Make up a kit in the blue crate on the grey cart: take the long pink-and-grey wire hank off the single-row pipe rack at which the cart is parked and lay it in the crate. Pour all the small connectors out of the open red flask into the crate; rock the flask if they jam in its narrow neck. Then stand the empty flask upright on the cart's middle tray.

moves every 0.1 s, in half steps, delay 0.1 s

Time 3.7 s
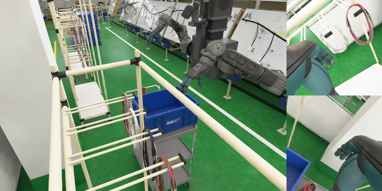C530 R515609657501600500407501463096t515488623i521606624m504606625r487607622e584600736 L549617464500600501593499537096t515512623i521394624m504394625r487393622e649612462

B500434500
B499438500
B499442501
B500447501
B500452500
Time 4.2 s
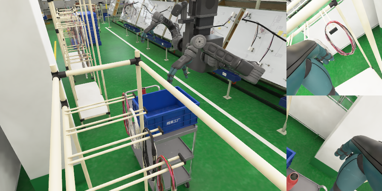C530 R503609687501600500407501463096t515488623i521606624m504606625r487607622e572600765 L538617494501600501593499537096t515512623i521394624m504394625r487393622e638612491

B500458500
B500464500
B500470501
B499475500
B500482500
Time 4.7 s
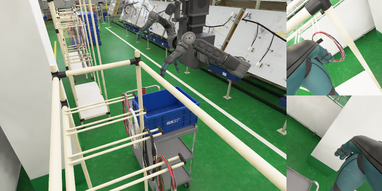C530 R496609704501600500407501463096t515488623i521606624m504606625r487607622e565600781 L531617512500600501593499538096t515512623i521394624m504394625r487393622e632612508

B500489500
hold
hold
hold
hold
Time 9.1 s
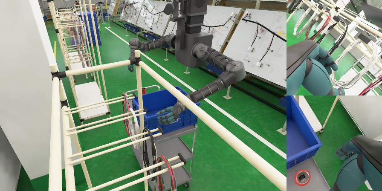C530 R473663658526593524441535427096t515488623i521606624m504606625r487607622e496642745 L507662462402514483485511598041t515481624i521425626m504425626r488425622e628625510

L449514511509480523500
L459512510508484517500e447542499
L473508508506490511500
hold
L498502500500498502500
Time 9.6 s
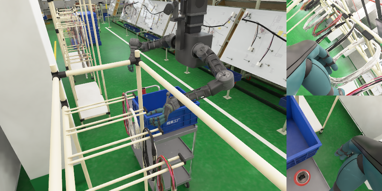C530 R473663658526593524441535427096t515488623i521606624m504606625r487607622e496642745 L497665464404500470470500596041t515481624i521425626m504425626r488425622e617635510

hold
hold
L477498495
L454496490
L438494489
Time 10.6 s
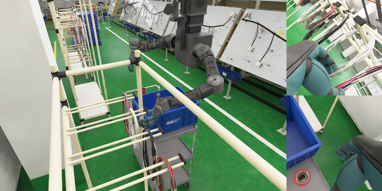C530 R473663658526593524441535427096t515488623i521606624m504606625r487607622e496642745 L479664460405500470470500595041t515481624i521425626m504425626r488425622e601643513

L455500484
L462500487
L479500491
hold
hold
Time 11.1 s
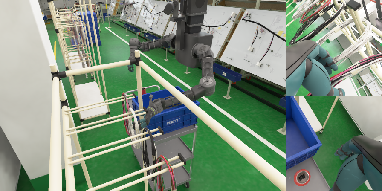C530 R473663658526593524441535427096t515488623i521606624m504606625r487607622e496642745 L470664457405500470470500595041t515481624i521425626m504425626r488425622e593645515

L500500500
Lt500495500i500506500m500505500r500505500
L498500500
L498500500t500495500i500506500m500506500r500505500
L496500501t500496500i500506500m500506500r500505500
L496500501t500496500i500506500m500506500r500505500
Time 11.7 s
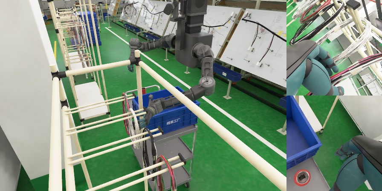C530 R473663658526593524441535427096t515488623i521606624m504606625r487607622e496642745 L470664457405500470470500595030t515476624i521432626m504431626r488430622e592645515

Lt500496500i500506500m500506500r500505500
Lt500496500i500506500m500506500r500505500
Lt500496500i500506500m500506500r500505500
Lt500496500i500506500m500506500r500505500
Lt499500500m500506500r500505500
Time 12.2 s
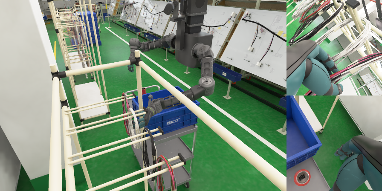C530 R473663658526593524441535427096t515488623i521606624m504606625r487607622e496642745 L470664457405500470470500595016t516471624i521440626m504440626r488438622e592646515

Lt500499499i500503499m500501499r500506500
Lt500492498i500505498m500501499r500508500
Lt501485496i500507497m500502498
Lt501481495i499509497m500504498r500503499
Lr501504498
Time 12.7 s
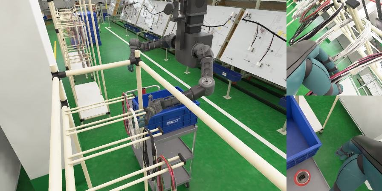C530 R473663658526593524441535427096t515488623i521606624m504606625r487607622e496642745 L470664457405500470470500595013t515471624i521443625m504443625r487445623e592646515

Lr501505498
Lt501483495m500504498r501504498
L500496500
L502474500
L504452501
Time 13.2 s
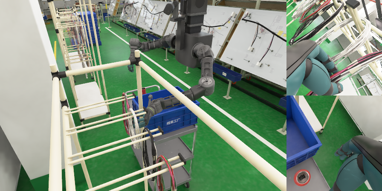C530 R473663658526593524441535427096t515488623i521606624m504606625r487607622e496642745 L470664457405500470470500595013t515471624i521443626m504443625r488445622e592645515

L517440506
L532446516
L560464524
L579484531
L592500534504496501500
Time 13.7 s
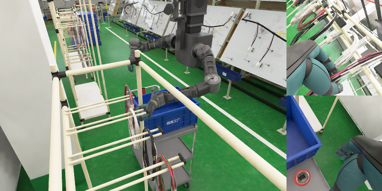C530 R472663658526593524441535427096t515488623i521606624m504606625r487607622e496642745 L479652460405500470470500595012t515471624i521443626m504443625r488445622e606638510

L593506531510494501500
R500500500 L588516522520488499500
L583526513528484500500
L574534508532482500500
L571534504532480500500
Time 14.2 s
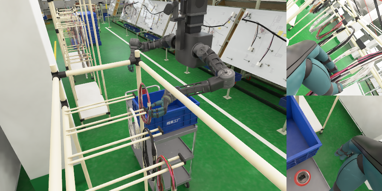C530 R473663658526593524441535427096t515488623i521606624m504606625r487607622e496642745 L501656466408506461461486591012t515470624i521443626m504443625r488445622e622629510

L569534502532480500500
L567532503532480500500
L567532505534480499500
L567530505534480499500
L569530502532480500500
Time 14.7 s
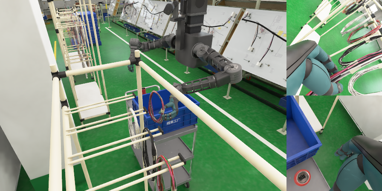C530 R473663658526593524441535427096t515488623i521606624m504606625r487607622e496642745 L519665467416519450446462575012t515470624i521443626m504443625r488445622e631620511

L567532501532480500500
L565532501530482500500
L559528502528484498500
L551522501522486499500
L536516501518490499500
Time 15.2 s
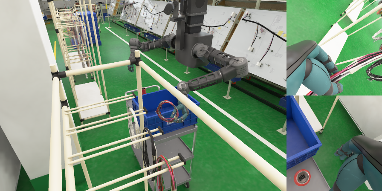C530 R473663658526593524441535427096t515488623i521606624m504606625r487607622e496642745 L536673467425534444435446553012t516470624i521443626m504443625r488445622e638612513

L520510501
L506502501504498499500
hold
hold
Lt500483495m501503499r500503499
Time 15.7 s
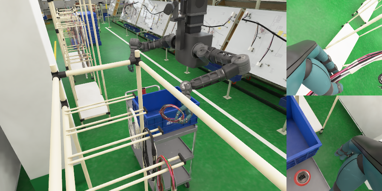C530 R473663658526593524441535427096t515488623i521606624m504606625r487607622e496642745 L540675467427538443433442547012t516470624i521443626m504443625r488445622e639611514

hold
L500500498
hold
hold
hold
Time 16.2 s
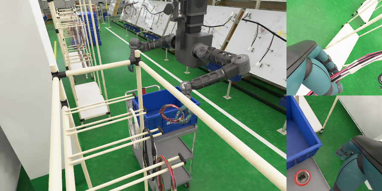C530 R473663658526593524441535427096t515488623i521606624m504606625r487607622e496642745 L540675467427538443433443548013t515470624i521443626m504443625r487445622e639611514

R488510502492506497500 L502504528508494499500
R474520502481510495500 L504510558518486499500
R462530503473514492500 L506516586526480498500
R458534502468516490500 L505518596530478498500
R458538502466518489500 L508518600532476498500
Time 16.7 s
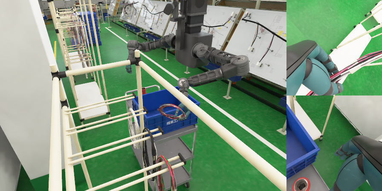C530 R466668657533594505436526428096t515488623i521606624m504606625r487607622e501644751 L541678482434548442428437530013t515470624i521443626m504443625r487445622e637613513

R458540502466518491500 L508520600532476498500
R458540502466518491500 L508520600532476496500
R460538504466518491500 L506520600532476496500
R462540505466520491500 L506518598532474498500
R469544506464520491500 L506520598532474498500
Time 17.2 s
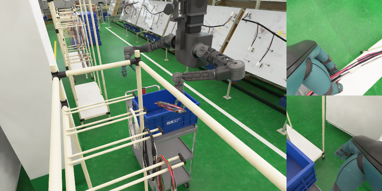C530 R456678657539588472426511433096t515488623i521606624m504606625r487607622e509648757 L544683508448566445423436496013t515470624i521443626m504443625r487445622e631620511

R477548509464520489500 L506520598532476498500
R486550512466518489500 L502522599530474498500e461528493
R494554515466518491500 L498524601530474498500
R503558518466520491500 L492522602530472496500
R513560520468520488500 L490526604530472496500
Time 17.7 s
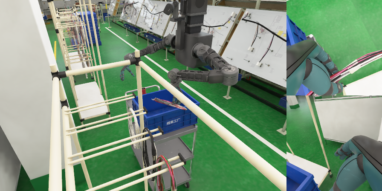C530 R453690659538571441416499445096t515488623i521606624m504606625r487607622e520654763 L545689534462580454426444462013t515470624i521443626m504443625r487445622e621628509

R519562524468520488500 L484526603528472496500
R526566527468520488500 L478528602526470496500
R534570529468520488500 L474528603526470496500
R543572532468520488500 L470530603524470497500
R551576535468520488500 L468530603523468495500
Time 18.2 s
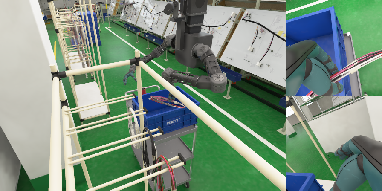C530 R460706665532547418408495462096t515488623i521606624m504606625r487607622e539667764 L540697561476591466438459433013t516470624i521443626m504443625r487445622e605642512

R558578538468520488500 L462530602522468495500
R562578538468520488500 L460530601522468495500
R564578537468520488500e607554443 L458530601520468495500
R566580535468520488500e594544436 L457532599520468495500
R561576534468518488500e578536437 L455534599520468495500
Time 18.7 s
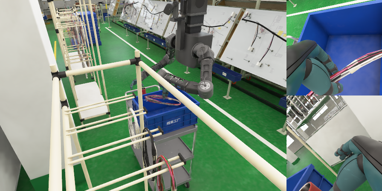C530 R476725674518519404402496481096t515488623i521606624m504606625r487607622e568682751 L530705587490597478459476412013t516470624i521443626m504443625r487445622e590657521

R559570532470516490500e560530441 L457538597520468495500
R546558526477514491500 L462552590518472496500
R535544519483510494500 L469568579516476498500
R519524509 L480588559510482499500
R506508503498502498500 L488602542506490499500
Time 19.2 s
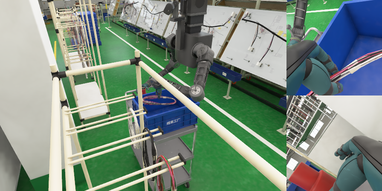C530 R486738680508500400400499492096t515488623i521606624m504606625r487607622e578688740 L522720609499600491481491402013t516470624i521443626m504443625r487445622e582670533

L498610527504496501500
L503614518
L506614513i500509497m500502500r501504498
L506612513
L506604511
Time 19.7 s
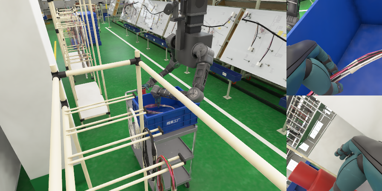C530 R486738680508500400400500492096t515488623i521606624m504606625r487607622e578688740 L522748615499600493483493402013t516471625i521443626m504443626r488445621e584679543

L505594509
L503576508
L503560504t499483495m500502499r500502499
L500548500
L500542500
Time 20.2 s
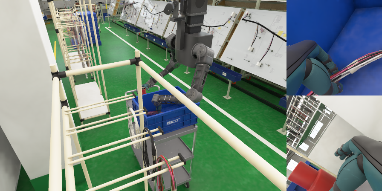C530 R486738680508500400400500492096t515488623i521606624m504606625r487607622e578688740 L523768617499600493483492402013t516471625i521443626m504443626r488445621e584683550

L500526500
hold
L500504498i500507498
hold
R499502496 Lt500487496i500505498r500502499
R499510476 Lt500496499i499502499m500501500r500501500
R498520454500498500500 Lt500501500i499499500m500499500r500499500
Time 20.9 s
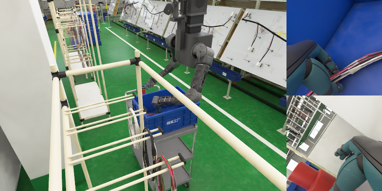C530 R486738680508500400400500492096t515488623i521606624m504606625r487607622e577688739 L523770617498600493483493402013t515471625i522443625m504443626r487444622e583684552

R498524442 Lt500503500i500496500m500496500r500497500
R498524442 Lt500504500i500494500m500494500r500496500
R500526443500500500500 Lt500511500i500482500m500487500r500487500
R500524443 Lt500509500i500481500m500486500
R500524443e485512468 Lt500503499i499480500m500486500r500491500
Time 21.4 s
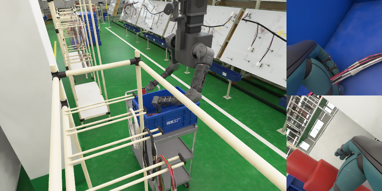C530 R486744665508500400400500492096t515488623i521606624m504606625r487607622e574693729 L523771617498600492483492402028t515479625i521436624m504436625r487436622e583684552

R503524447 Li499485500m500488500r500494500
R503522451 Lt500497500i500489501r500496500
R502518457 Li500492501
R503512475 Li501495502
R501506492 L506506501498500498500i501497501m499500501
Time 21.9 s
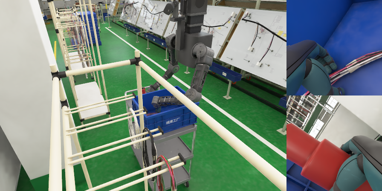C530 R486750653508500400400500492096t515488623i521606624m504606625r487607622e571695722 L522770617498600493483493402043t515480625i520422624m504422624r487427622e583684552

Li501499502m500503501
Li501499502m500505501
Li501500501m500506500
Lm500504500
Li501500500
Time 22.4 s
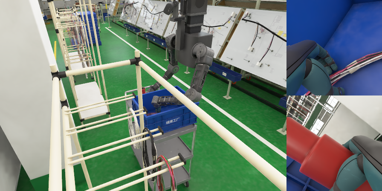C530 R486750652508500400400500492096t515488623i521606624m504606625r487607622e571695721 L522770617499600493483493402039t515479625i520424626m504427625r487427622e583684552

R504500501 L505508495i501501500
hold
Li501501501
hold
hold
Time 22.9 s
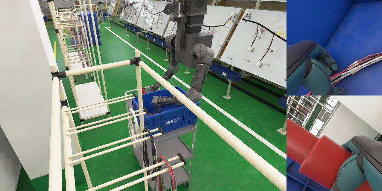C530 R486750653508500400400500492096t515488623i521606624m504606625r487607622e571695722 L522770617499600493483493402037t515479625i521427626m504428625r487427622e583684552

Li500499500
hold
R500500500t500505501i500495501m500495500r500495500 L503494495
R498500502 L503468495
R497500505i500493501m500495500r500495500 L499438496
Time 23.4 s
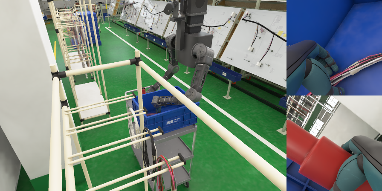C530 R486750653508500400400500492096t515491624i521603625m504604625r488604622e571695722 L523769617499600492483492402037t515479625i522427626m504428625r487427622e584684551

R497500505t500506500i500494500m500495500r500495500 L493416491i500501500
R497500505t500506500i500495500m500495500r500495500 L490404485
Rt500506500i500496500m500495500r500495500 L489394481
Rt500506500i500495500m500495500r500495500 L487390482e490466459
Rt500506500i500495500m500495500r500495500 L487390482e487464462
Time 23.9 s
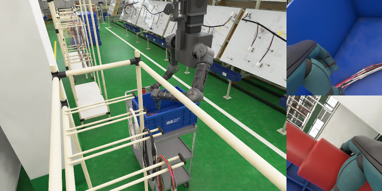C530 R486750654508500400400500492081t515499624i521594625m504596625r488596622e571695722 L521746614498600492483492402036t515479625i521428626m504428625r487427622e584677541

Rt500506500i500495500m500495500r500495500 L486390484500502500500
Rt500506500i500495500m500495500r500495500 L482390490498504502500
Rt500506500i500495500m500495500r500495500 L478390499497508505500
Rt500505500i500495500m500495500r500495500 L473392506497510506500
Rt500499500i500495500m500495500r500495500 L466394517495514511500
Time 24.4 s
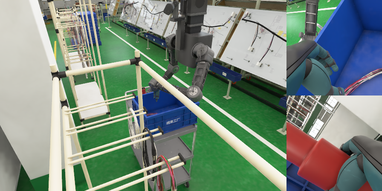C530 R486750654508500400400500492065t515507624i521586625m504588625r488588622e571695722 L516718611495599491479490403036t515479625i521428626m504428625r487427622e577669535

Rt500498500i500495500m500495500r500495500 L461398526494520515500
Ri501500500m500495500r500495500 L456402534492524517500
Ri500501500m500495500r500495500 L455406539490526518500
Rm500495500r500499500 L454408543491526519500
Rm500495500 L454408543491526519500
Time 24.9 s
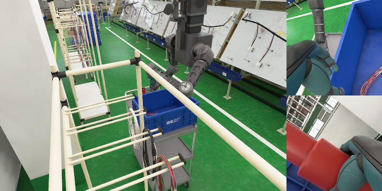C530 R486750654508500400400500492062t515505624i521584625m504581625r488582622e571695722 L506692619479597487463480409036t515479625i521428626m504428625r487427622e559660541

Rt500508500i500497500m500499500r500499500 L456408543491526519500
Rt501521499i500490499m500496499r500497500 L456408543491528519500
Rt502533496i500483498m500493498r500495500 L456408545493528519500e437436539
Rt502534494i499482497m500490497r500494499 L456408545493526519500e440416533
Rt501534494i499480497m500487497r500493499 L456408543491526521500e446406530
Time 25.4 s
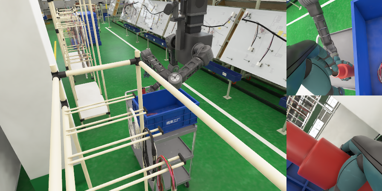C530 R486750653508500400400500492056t516510624i521581625m504580625r488582622e571695722 L493668630460591488447466422036t515479625i521428626m504428625r487427622e542644551

L457408542491528521500e452396531
L460406544491528519500e459404538
L460406544491528519500e465418549
L460408546491528521500e471434555
Re500498502 L460406546491528521500e478418547
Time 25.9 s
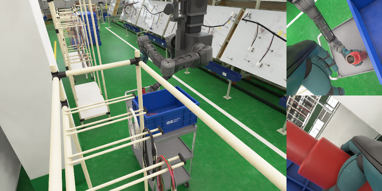C530 R486750653508500400400500492054t516510624i521580625m504579625r487582621e571695722 L482644641442581492438449440036t515479625i521428626m504428625r487427622e532622562

R500502500 L462410544493526519500e489396538
L463414540493524519500e502382528
L468426533494520517500e508394527
L476442528494518513500e510422527
L484462518497512508500e508454517
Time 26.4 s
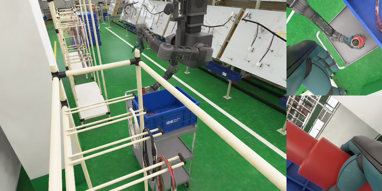C530 R486750653508500400400500492054t516510624i521580625m504579625r487582621e570695722 L473622652429570501436436457036t515479625i521428626m504428625r487427622e532596571

Le505478507
L498496500
hold
hold
R500474502
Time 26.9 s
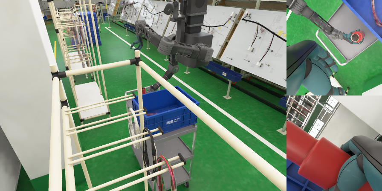C530 R486750653508500400400500492054t516510624i521580625m504579625r487582621e571695722 L471619653427568503437434460036t515479625i521428626m504428625r487427622e532593572

R500446502
R496420503498496502500
R490410503498490502500e506480558
R486402504500482500500e486474571
R485398506500478500500e470472577
